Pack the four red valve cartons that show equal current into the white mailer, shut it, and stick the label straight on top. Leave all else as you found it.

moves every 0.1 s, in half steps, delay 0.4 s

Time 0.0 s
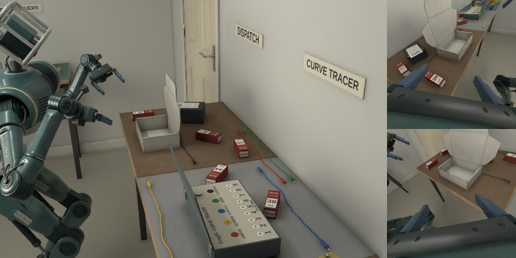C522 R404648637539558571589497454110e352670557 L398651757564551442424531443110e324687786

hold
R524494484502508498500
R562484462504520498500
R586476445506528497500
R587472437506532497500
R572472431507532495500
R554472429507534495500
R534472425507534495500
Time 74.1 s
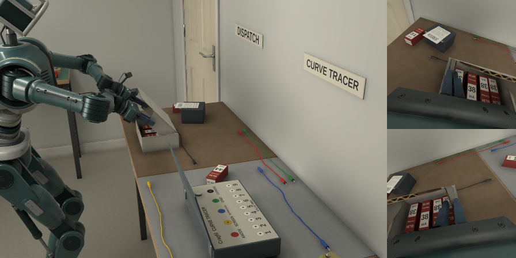C522 R453664669578559520523503403017e416616584 L441663721578559521528497404002e364625776

R462450476506482503540e482462444
R500448460509474507540
R538452446513468509540
R552452441517466512540
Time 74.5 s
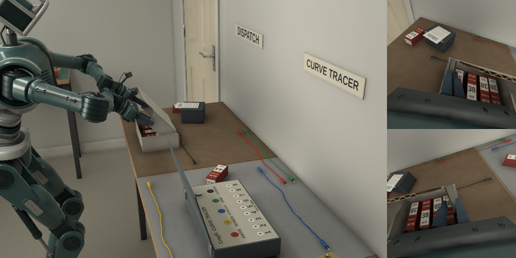C522 R450661668577560523526503403020e415613582 L441663721578559521527497404002e365625776

R552456445517466512540
R547458457515468512540
R542466466513470511535
R540472480511470513500
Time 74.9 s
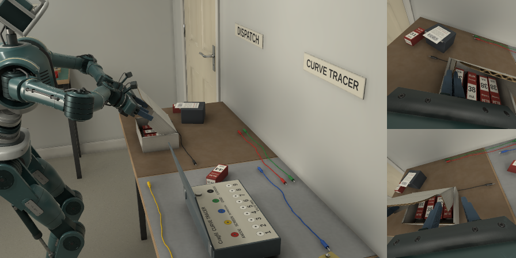C522 R454651658566562543545513412056e404605561 L441663720578559520527497404002e365625776

R537482494509470513500e506496505
R531490515507468515500
R523504533506468517500
R518512556506466517500
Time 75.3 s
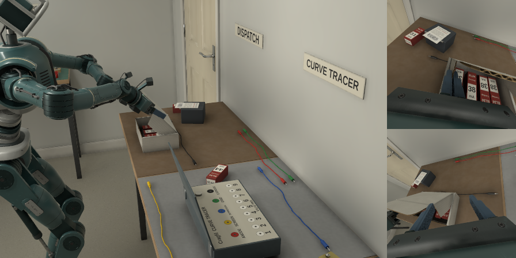C522 R464642651546562563563527427096e396599553 L441663720578559520527497404002e365625776

R512522574504468517500
R506530593502468518500
R501536605500468518500
R501540609498468516500
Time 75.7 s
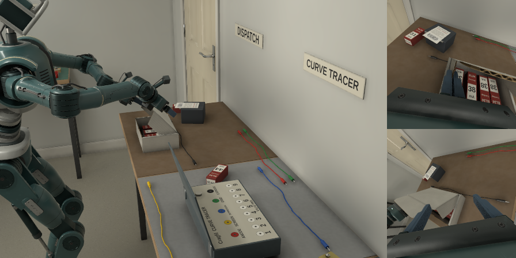C522 R468643657526563574573537443100e403602560 L441663720578559521527497404002e365625776

R503540607496470516500
R502542599497474514500
R499542588497478512500
R492548561497486508500
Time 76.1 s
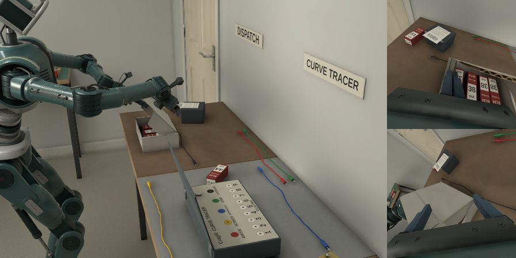C522 R468649678499563577579548462100e416609581 L441663720578559521527497404002e365625776

R486548535
R491534511
R496512502
hold
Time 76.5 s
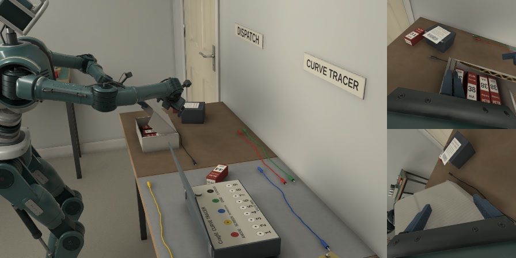C522 R467658696480564574580555474100e420614607 L441663720578559520527497404002e365625776

R502502498
L502510500500500504515
hold
hold
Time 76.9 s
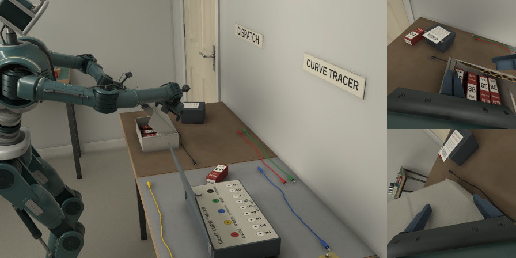C522 R465662698480564574580555474100e420616607 L441663720578559520527497404002e365625776

hold
L496496500500502502503
L473478491500506500500
L450460481500510500480
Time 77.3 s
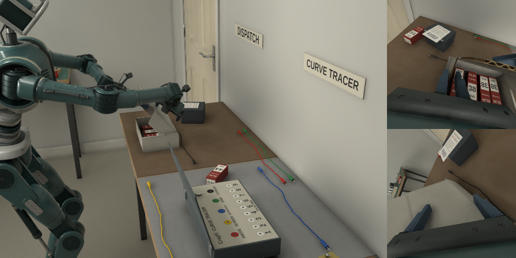C522 R466663698481564574579555474100e420616607 L442665720577560520527497404017e365625776

L454458461492518499500
L472466443484524500500
L483472432478526502500e499490508
L485474428476528503500e504488502
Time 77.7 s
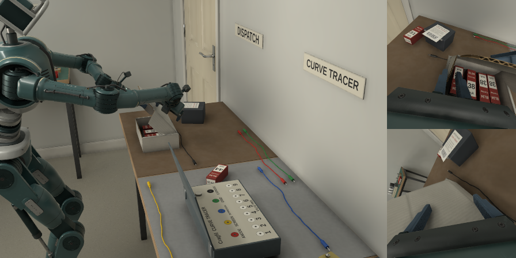C522 R466662698481564574579555474100e420616607 L436660718578560517524497403019e363624778

L487474428475528505500
R500504500 L487474428477528508500
R500524500e499504506 L485474428477528508500
R498546500 L483474428479528510500
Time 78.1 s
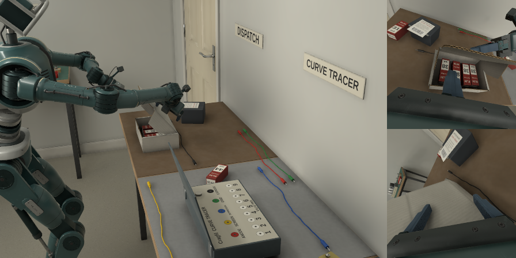C522 R466663698481564574579555474100e420617607 L431654705578562494506483402000e362622779

R498556500 L485476428479528512500
R498548500 L487476434480526514500
R496528500 L490486459489516509500e513488493
L494494483
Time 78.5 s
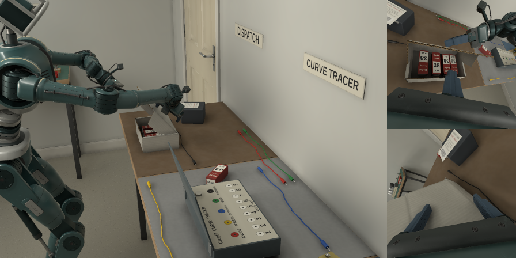C522 R466666697480564575579555474100e420618608 L428648691571563469488467406000e364620778

L498500498
hold
hold
hold
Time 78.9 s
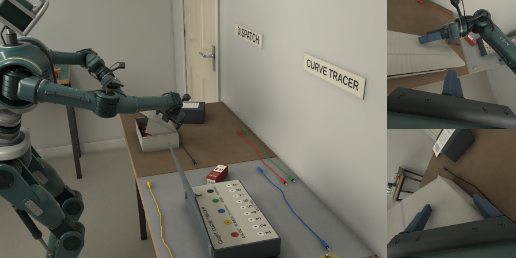C522 R465672697481563575579555474100e419621609 L426645681562564456480459411000e367618776

L502502502
hold
hold
L500500502
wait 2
R496504500 L514514505500502500500
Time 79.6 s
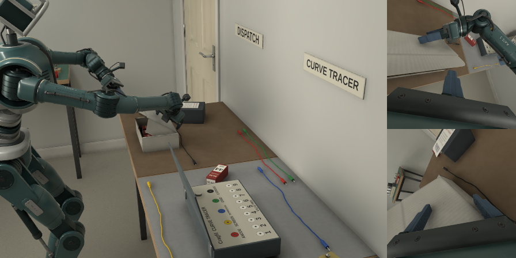C522 R465672697481563575579555474100e419621609 L426645682562564456480459411000e367618777

R494502501 L523528510
L517544508500502502500
L504550504
L502562504
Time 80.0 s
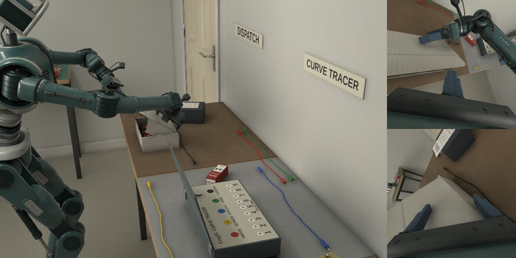C522 R465672697481563575579555474100e419621609 L427646682562564455479459411000e366619777

L506566505e490530497
L515566508504498498500e492526495
L525564511506500497500e495524493
L529558511511506493500e499518494
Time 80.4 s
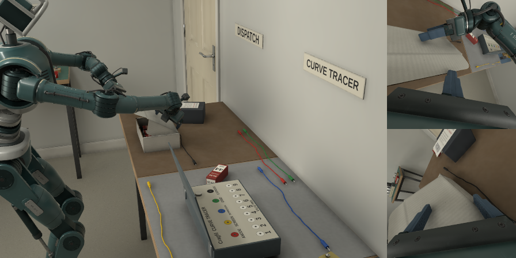C522 R465672698482564575580554474101e419621609 L427654682561564453477457412000e364624777

L531548513515514488500e503506494
L535540516520520484500e506496497
L539530516524522482500e513486495
L541520516526522483500e519478494
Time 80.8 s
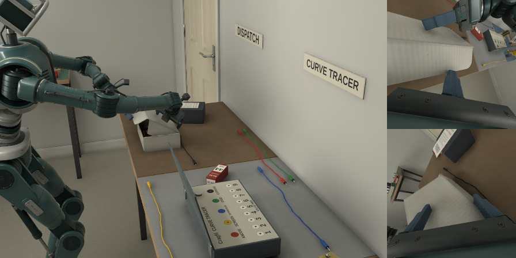C522 R465672698482564575580554474100e419621608 L429667683561565454475461412000e363628776

R496504502 L539510516524522482500e519472496
R496512502 L523504510517514488500
R494520501500498500500 L504502504
R494526499 L492502501502498500500
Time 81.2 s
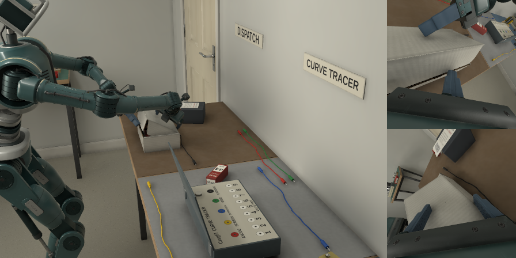C522 R465672697482564575580554474100e419620608 L436673685561564454457478412000e365626775

R492528497498494496500 L490500499
R490528497499490490500 L490500497496496502500
R488526497499486486500 L488498497494494501500
R488524497500486484500 L476492501
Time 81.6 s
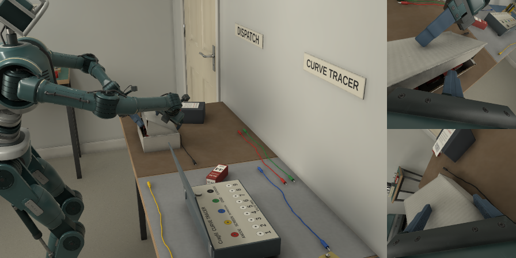C522 R465674698482563575580554474100e419622609 L437674686561565455451486414000e366624775

R488522497500484484500 L463484506
R490520497502484484500 L457482510
R490518499502484484500 L455482507
R492518499502484482500 L455482509e478490520
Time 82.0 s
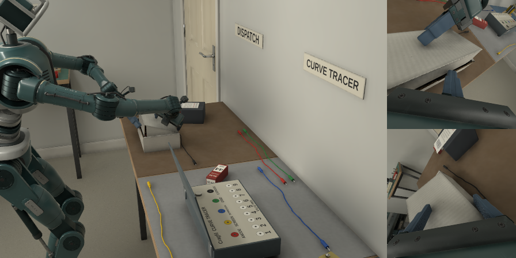C522 R464676698482563575586548481100e418623608 L434674686561564454453483413000e364626776

R494518499502484484500 L457484508
R496516500501486486500 L473490505
R498514500501490488500
R500512498501494492500
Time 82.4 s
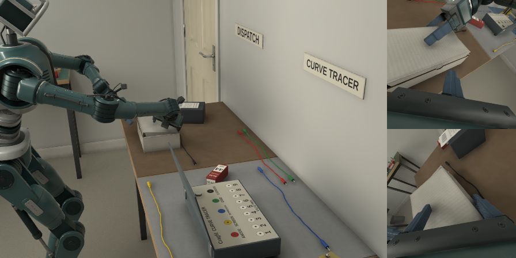C522 R463679697481564575592538491100e418625607 L424671688562564455454483413000e359626781

hold
hold
R508468481 L522490522494490503530
R514428459498502496500 L544482545485478507500
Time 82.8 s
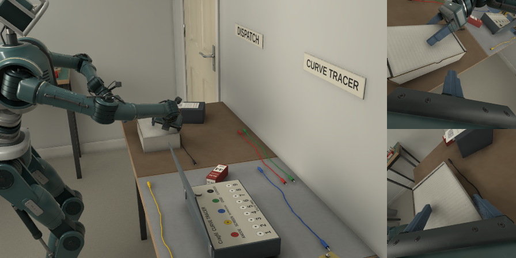C522 R462680697481563575595531498100e417626608 L421669688562564455454483413000e357625782

R504414438501506488500 L556484558479472508500
R480432423504506482500 L558492560477470510500e485494512
R465448410504506476500 L562496565477468510500e487494511
R461456411503506472500 L562494565477468508500e489498507
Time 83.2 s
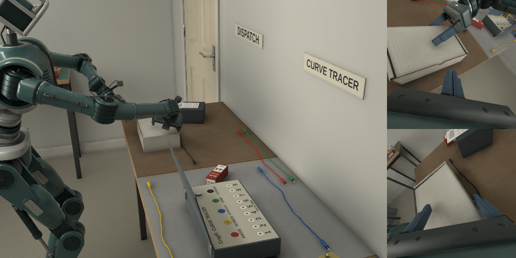C522 R464674693482564575595530498100e418623603 L425667693564563456461478411009e356624783

R468470442501506470500 L560496565475468507500e492502503
R480484478501506472500 L558498562475470507500e494506501
R492494499 L556498564475470505500e496504502
R498498502501500494500 L550496561475470505500
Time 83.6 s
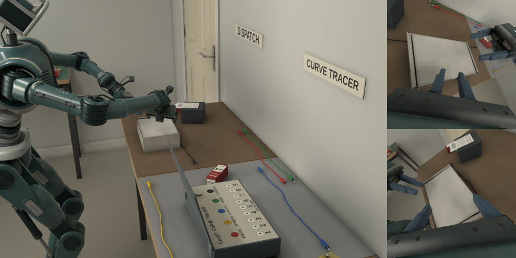C522 R458661674499565576599511492100e412615576 L439666707569561461486459410030e353623785

L546494561475470505500
L542496559475470505500
L536498558475470505500
L532496558474470503500
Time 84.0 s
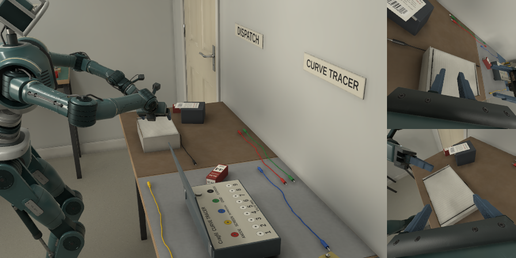C522 R456659673507564576599501490100e409613569 L449665719574558465504445417030e352624786

L526496557474470503500
L522496557474470503500
L516496554474470503500e490506503
L513496552474470503500
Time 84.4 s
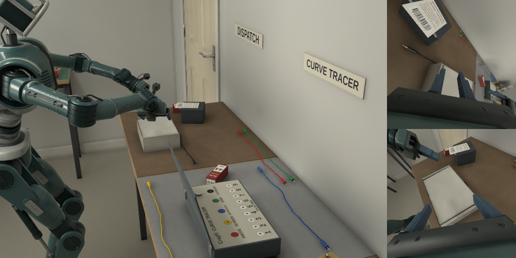C522 R456660673507564576600500490100e409613569 L458664732579555472525429434030e351626786

L511496551474472501500
L509498551474472501500
L507496553472472499500
L505496551472472499500
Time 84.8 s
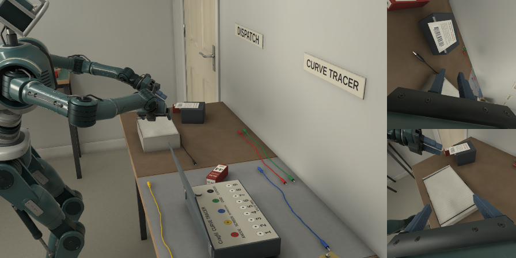C522 R456660673507564576600501490100e409613569 L462664742582552478538420453030e348628786

L505496551472472499500
L507496549474474499500
L505498531484484500500
L501500510494494499500
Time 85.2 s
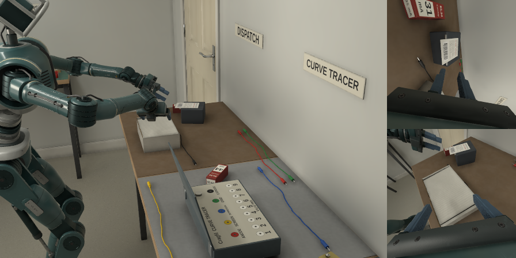C522 R456660673507564576600501490100e409613569 L463663753586549485545414478030e345631786

L500500500
hold
hold
hold
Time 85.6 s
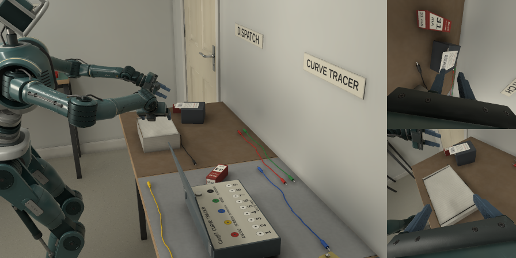C522 R456660673507564576600501490100e409613569 L464662759588547489547412495030e344633786

hold
hold
L500498498
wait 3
L508530497499500492500e501516490
L517558496499500486500
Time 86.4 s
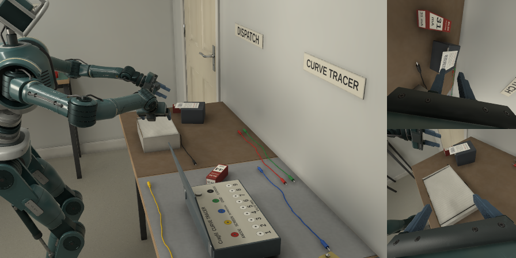C522 R456660673507564576600501490100e409613569 L464662759588547489547412495030e344633786

L521572492498500484500
L525560493498500484494e507566454
L529540493499500488500e515550457
L535520494e526526464
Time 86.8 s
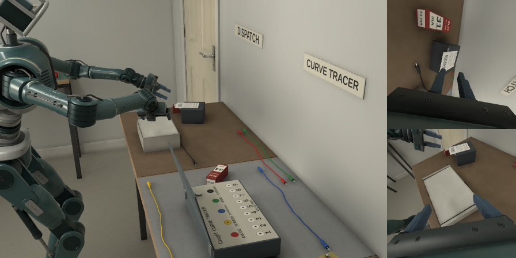C522 R456659673507564576600500490100e409613569 L466668758590543489542410495030e344637784

L541504496e537504476
L539502496500500500490e538492482
L526496499e525490491
L510494499e510494497
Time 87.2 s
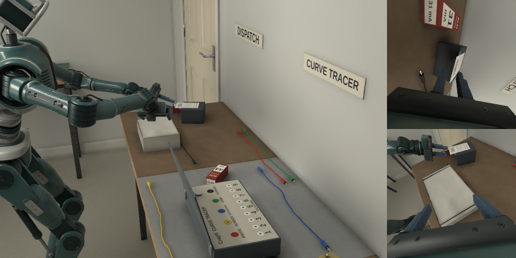C522 R456659673507564576600501490100e409613569 L472676757593535489534406496024e347646776

L500496500e502498502
Le500500502
hold
L500500500500500500486
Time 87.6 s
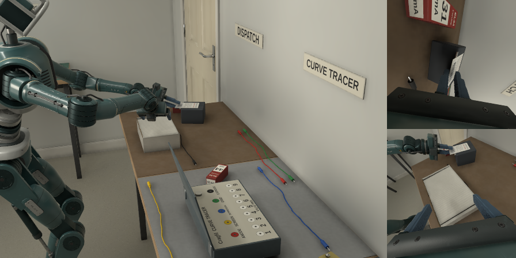C522 R456660673507564576600501490100e409613569 L477676756593535489534406496014e353645773

hold
hold
hold
hold
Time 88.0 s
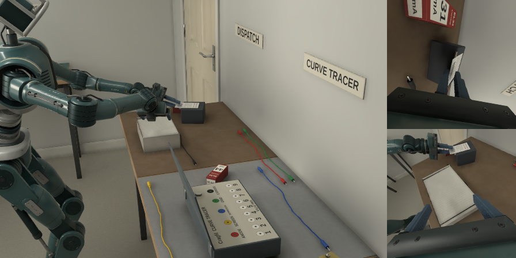C522 R456660673507564576600501490100e409613569 L477676756593535489534406496010e353645773

hold
L502492500
L506474501
L508456499
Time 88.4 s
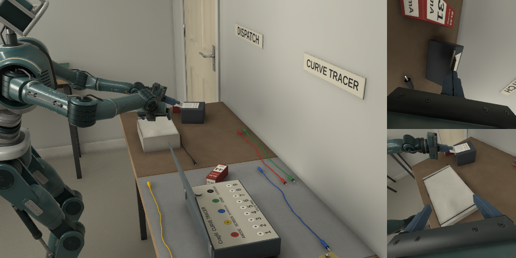C522 R456659673507564577600500490100e409613569 L478675756594533489533406496000e353645773

L510452499e509480509
L504448498e505478513
L500440500e500478516
L492430501e494476519
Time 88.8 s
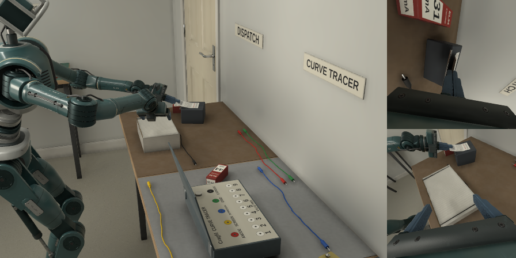C522 R456660673507564576600501490100e409613569 L478670756593535489534406496000e353643774

L490430501e492474521
L492454501e495482514
L496484500e497494506
hold
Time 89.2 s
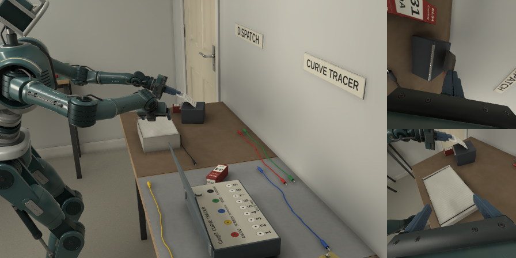C522 R456660673507564576600501490100e409613569 L478658756593535489534406496000e353638778

L500500500
hold
hold
B500499501
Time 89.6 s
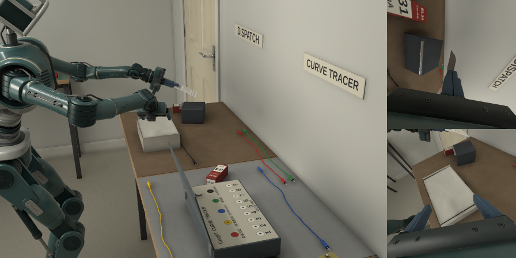C522 R456660673507564576600501490100e409613569 L477652756593535489535406496000e353636779

B499496503
B498492507
B496488511
B495484514
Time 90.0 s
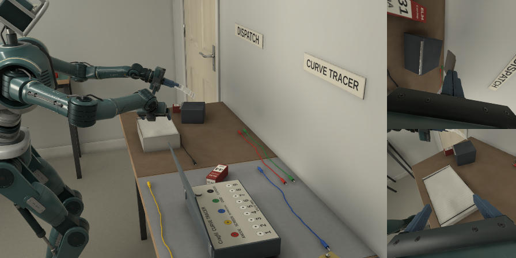C522 R456660673507564576600501490100e409613569 L477652756593535489534406496000e353636779

B494481517
B493477520
B492474524
B491470527
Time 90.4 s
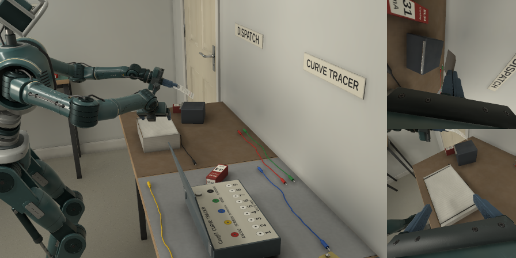C522 R456660672505564577600501493100e412613567 L474652756593535491535406497000e349636776

B491468529
B490465530
B490463532
B489461534
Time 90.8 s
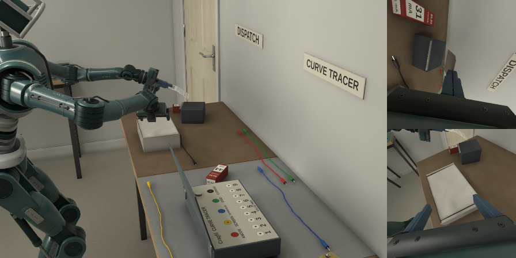C522 R454660670500564577600501500100e417613563 L467652755594535498535406499000e341636766

B489461536
B489460536
B489460536
B489459536
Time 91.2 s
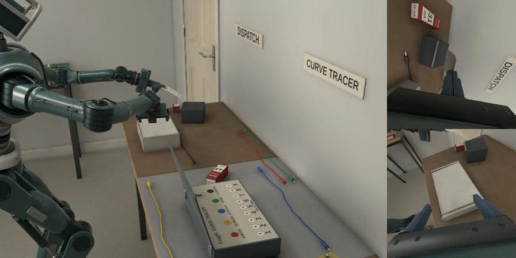C522 R453660667493564576600501509100e426613556 L458652753594535506535406502000e332636752

B489460535
B489461534
B489463533
B490464532
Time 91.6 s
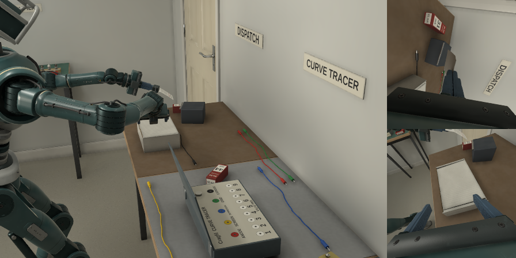C522 R452660664485564575598501519100e437613551 L448652750592535516534406506000e322636736

B490466530
B491469528
B492473525
B493476522
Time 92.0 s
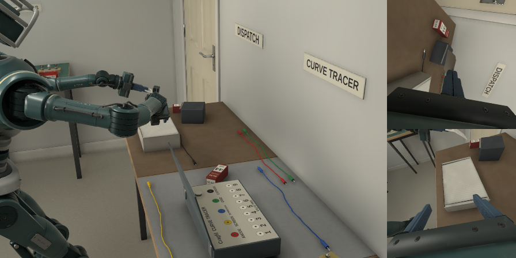C522 R451660660477564573596500529100e447613547 L439652746590535525533406509000e315636720

B494479519
B495482516
B496486512
R500500500 B497490509
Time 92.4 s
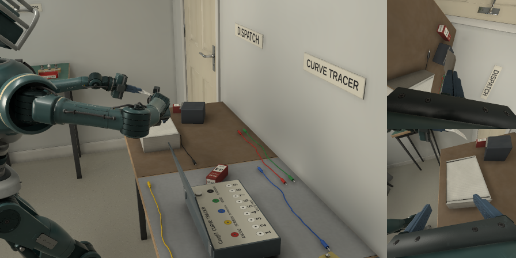C522 R450660658472564572593501536100e455613544 L432652742588535532533406512000e310636707

B498494505
hold
hold
hold
